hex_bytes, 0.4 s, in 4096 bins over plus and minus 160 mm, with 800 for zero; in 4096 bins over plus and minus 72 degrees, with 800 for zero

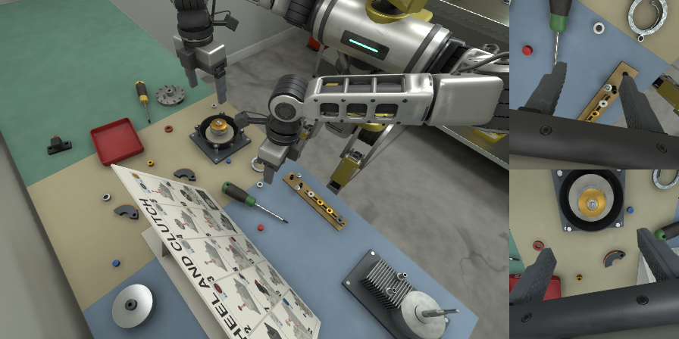R -98 397 497, 5 100 -3, 77 -6 -63, 89. L 71 480 326, 0 100 0, 50 0 87, 58. Base. Camera 594, 4 83 56, 100 -5 0

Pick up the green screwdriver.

85565A7DE66C810801800B325BF9358007FA82378E800800800
